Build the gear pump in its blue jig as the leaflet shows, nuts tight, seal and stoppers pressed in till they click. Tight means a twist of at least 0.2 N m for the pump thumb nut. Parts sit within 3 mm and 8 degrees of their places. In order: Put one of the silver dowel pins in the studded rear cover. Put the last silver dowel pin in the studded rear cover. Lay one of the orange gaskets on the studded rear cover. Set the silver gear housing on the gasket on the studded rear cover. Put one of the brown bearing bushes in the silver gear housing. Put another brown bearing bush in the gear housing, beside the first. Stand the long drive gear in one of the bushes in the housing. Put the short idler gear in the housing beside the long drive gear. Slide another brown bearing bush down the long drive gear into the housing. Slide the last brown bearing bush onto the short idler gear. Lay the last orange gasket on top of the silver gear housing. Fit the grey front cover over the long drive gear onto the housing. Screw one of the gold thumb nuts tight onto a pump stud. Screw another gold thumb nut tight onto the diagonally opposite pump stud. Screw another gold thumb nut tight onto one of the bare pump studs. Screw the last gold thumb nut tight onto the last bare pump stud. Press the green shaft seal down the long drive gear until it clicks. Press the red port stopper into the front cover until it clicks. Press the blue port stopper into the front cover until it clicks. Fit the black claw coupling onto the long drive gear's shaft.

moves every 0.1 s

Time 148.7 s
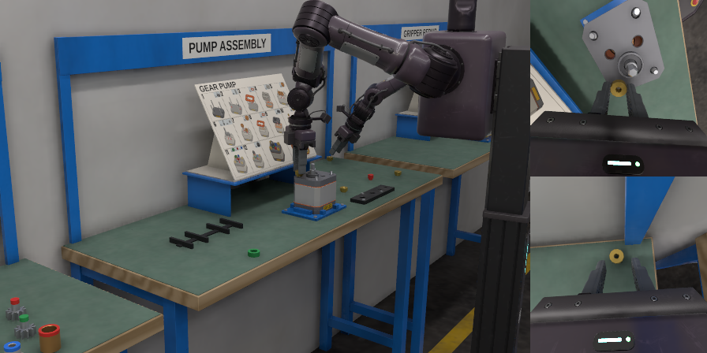C515 R571642873455583534561500579039e656544815 L526621711501600500528500404024e531512646

L500500499500534500506
L500500499500512500500
hold
L501500498500496500500
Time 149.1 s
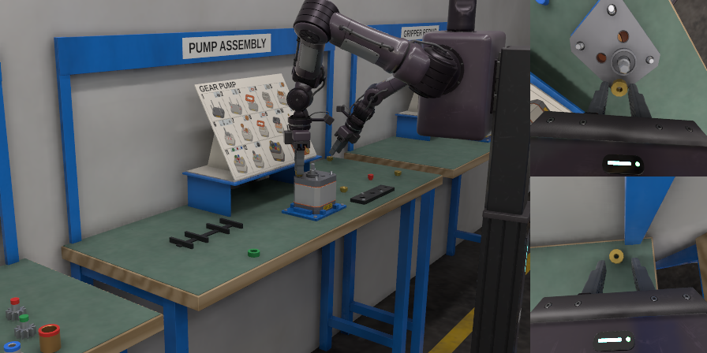C515 R571642873455583534561500579039e656544815 L526621711501600500509500400030e532510647

L502499498500475500500
L501498498500453501500
L500499498500444501500
L500499498501442500500
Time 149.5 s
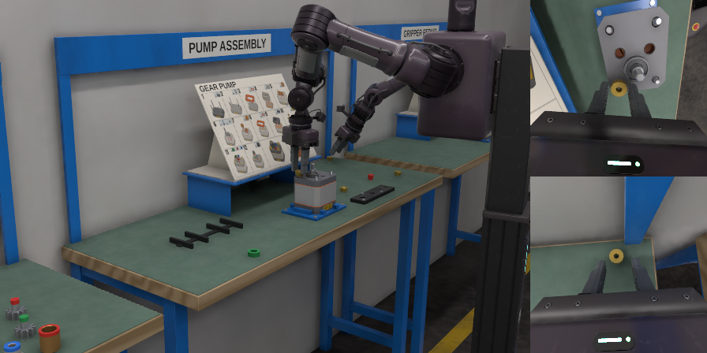C515 R571642873455583534561500579039e656544815 L526621711500600500570500429030e530515645

L501499498501441500500
L501499498500441500500e497511499
L501500499500442500500
L501500499500442500500
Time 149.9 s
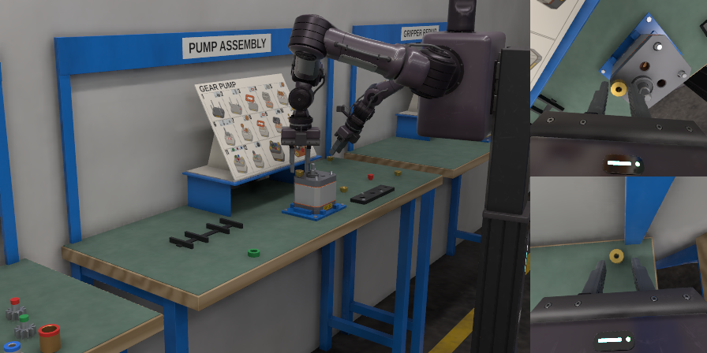C515 R571642873455583534561500579039e657544815 L526620711499600500600501509030e528520642

L500500499501442500500
L500499498501442500500
L500499498500442500500e499504503
L501499499500442500500e500498505
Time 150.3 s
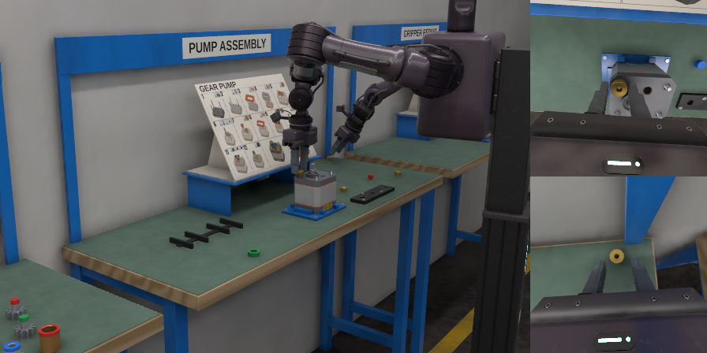C515 R571642873455583534561500579039e657544815 L526620710499600500556500583030e527525641

L501499499500442500500e500500504
L501500499500441500500e500499504
L500500498500441500500
L500499498501442500500e500500502
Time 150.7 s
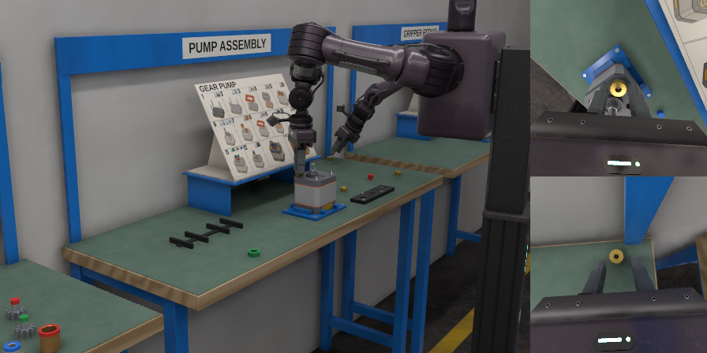C515 R571642873455583534561500579039e656544815 L526620711499600500471500596030e527525641

L501500498501442500500e501498504
L501499499500442500500e501497506
L501499499500441500500e500500504
L501499499500441500500e499503502
